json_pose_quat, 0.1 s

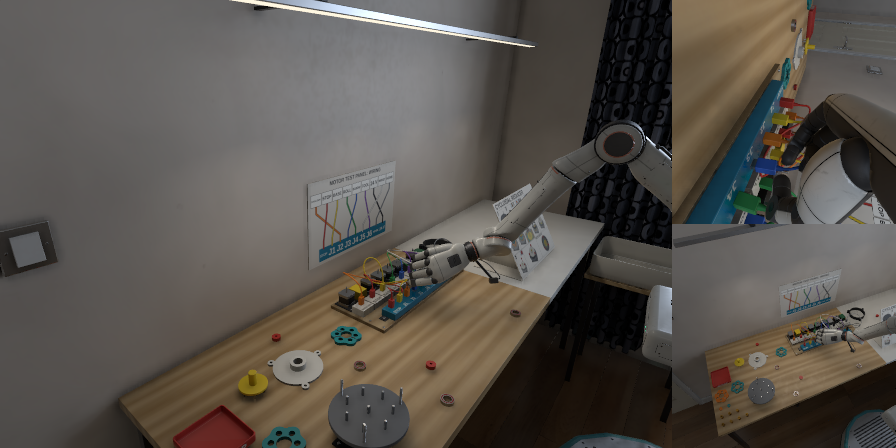R 806 151 78, 84 -7 -54, 10 100 3, 4, tips 24 48 155, 25 86 156, 9 61 103, -14 58 92, -31 55 83. Base. Camera 273 1262 717, 57 -74 -35, -79 -61 1
{"arm": {"position": [0.806, 0.151, 0.078], "rotation": [0.481, 0.049, 0.875, -0.011], "gripper": 0.004, "thumb": [0.024, 0.048, 0.155], "index": [0.025, 0.086, 0.156], "middle": [0.009, 0.061, 0.103], "ring": [-0.014, 0.058, 0.092], "little": [-0.031, 0.055, 0.083]}, "base": [0.000, 0.000, 0.000]}

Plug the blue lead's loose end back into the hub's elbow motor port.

{"arm": {"position": [0.807, 0.152, 0.079], "index": [0.025, 0.085, 0.156], "middle": [0.009, 0.061, 0.105], "ring": [-0.014, 0.058, 0.094], "little": [-0.030, 0.055, 0.085]}}
